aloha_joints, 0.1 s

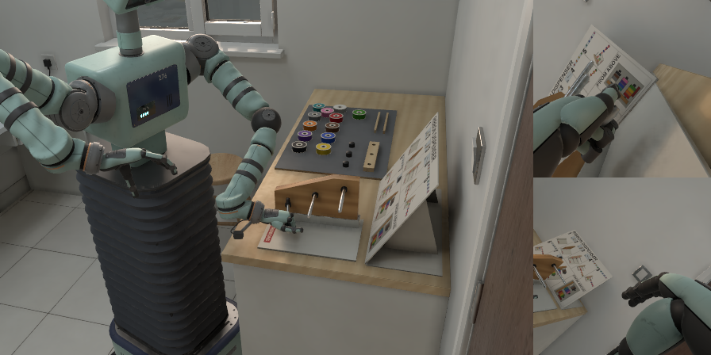R joints 9 138 -30 127 -113 -39 -121, 397 -303 339, 35 36 -87, 61 61 50, 81, tips 13 -10 103, 18 89 104, 3 90 105. L joints 63 12 -94 74 137 125 -106, 516 53 14, 45 31 -84, -76 -36 -54, 0, tips 45 -84 65, 19 -39 47, 4 -38 45. Torso joints 290. Base. Camera 1145 -892 875, -52 69 -51, 81 58 -5
[1.102, 0.206, -1.648, 1.295, 2.386, 2.190, -1.843, 0.00, 0.045, -0.084, 0.065, 0.019, -0.039, 0.047, 0.004, -0.038, 0.045, 0.156, 2.401, -0.517, 2.215, -1.969, -0.680, -2.112, 1.00, 0.013, -0.010, 0.103, 0.018, 0.089, 0.104, 0.003, 0.090, 0.105, 0.290, 0.000, 0.000, 0.000]

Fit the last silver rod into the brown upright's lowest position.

[1.094, 0.211, -1.639, 1.283, 2.388, 2.168, -1.838, 0.00, 0.046, -0.084, 0.065, 0.019, -0.040, 0.046, 0.004, -0.041, 0.043, 0.156, 2.401, -0.518, 2.214, -1.970, -0.682, -2.111, 1.00, 0.013, -0.010, 0.103, 0.018, 0.089, 0.104, 0.003, 0.090, 0.105, 0.290, 0.000, 0.000, 0.000]
